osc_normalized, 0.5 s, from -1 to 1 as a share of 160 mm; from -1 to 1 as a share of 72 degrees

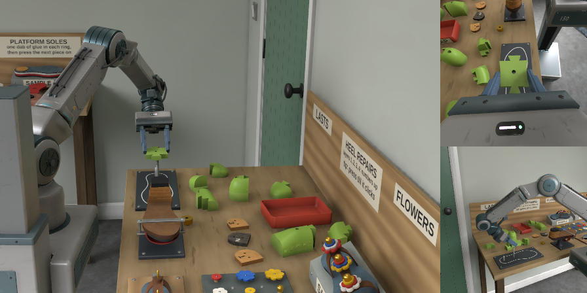R 483 -248 119, -72 -13 -68, -18 98 -1, 57. Base. Camera -1253 -422 709, 95 -1 -32, 0 -100 2

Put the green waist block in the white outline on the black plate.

[0.017, -0.019, -0.121, 0.013, 0.007, -0.007, 0.19, 0.000, 0.000, 0.000]
